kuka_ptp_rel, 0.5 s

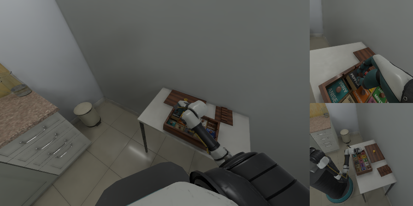R joints -9 32 124 16 -70 42, 422 -331 126, 15 17 -98, 94 -34 8, 9, tips 15 34 124, 23 57 125, 7 59 125, -10 42 56, -22 42 51. Torso joints 447. Base. Camera 65 -32 699, 64 -23 -74, -35 -94 0

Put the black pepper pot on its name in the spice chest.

PTP_REL {A1 -0.12, A2 -0.47, A3 -0.43, A4 -0.29, A5 0.44, A6 -0.37}
GRIP(0.0)
